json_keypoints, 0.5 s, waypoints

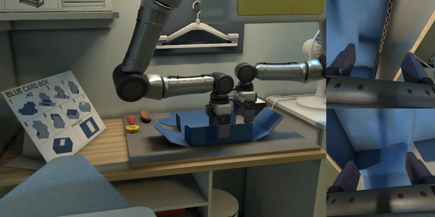R 239 -119 99, -3 0 -100, 99 -14 -3, 91. L 176 23 82, 0 0 -100, -99 14 0, 90. Base. Camera -768 541 479, 91 -29 -28, -31 -95 -2
{"right": {"points": [243.2, -119.7, 219.2, 184.7, -111.5, 101.1, 294.1, -127.2, 97.5]}, "left": {"points": [175.5, 23.0, 202.1, 121.2, 31.0, 82.0, 230.1, 15.6, 82.1]}, "base": [0.0, 0.0, 0.000]}

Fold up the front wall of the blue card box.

{"right": {"points": [241.6, -120.7, 213.3, 186.9, -113.4, 93.4, 295.8, -129.0, 93.2]}, "left": {"points": [174.7, 22.9, 174.6, 140.1, 27.9, 54.6, 209.4, 18.1, 54.6]}, "base": [-0.1, 0.0, 0.000]}
